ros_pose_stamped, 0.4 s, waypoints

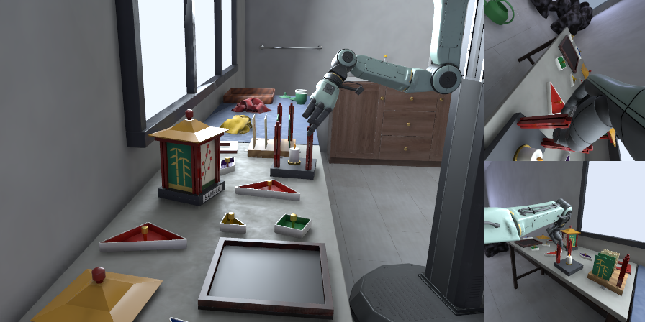R 516 30 174, 42 -17 -89, 38 92 1, 17, tips 19 31 148, 20 82 150, 8 52 87, -13 48 79. Base. Camera 943 1405 515, -13 -94 -30, -99 14 0
pose: {position: {x: 0.5165, y: 0.0299, z: 0.1742}, orientation: {x: 0.190, y: 0.954, z: -0.041, w: 0.230}}
gripper: {position: 0.0169}
thumb: {thumb_x: 0.0191, thumb_y: 0.0311, thumb_z: 0.1483}
index: {index_x: 0.0201, index_y: 0.0819, index_z: 0.1500}
middle: {middle_x: 0.0082, middle_y: 0.0521, middle_z: 0.0866}
ring: {ring_x: -0.0133, ring_y: 0.0483, ring_z: 0.0786}
base: {forward: 0.0000, left: 0.0000, turn_left: 0.000}

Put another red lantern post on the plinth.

pose: {position: {x: 0.5169, y: 0.0261, z: 0.2160}, orientation: {x: 0.190, y: 0.954, z: -0.041, w: 0.230}}
gripper: {position: 0.0170}
thumb: {thumb_x: 0.0193, thumb_y: 0.0311, thumb_z: 0.1483}
index: {index_x: 0.0201, index_y: 0.0810, index_z: 0.1499}
middle: {middle_x: 0.0082, middle_y: 0.0522, middle_z: 0.0893}
ring: {ring_x: -0.0133, ring_y: 0.0483, ring_z: 0.0799}
base: {forward: 0.0003, left: 0.0000, turn_left: 0.000}
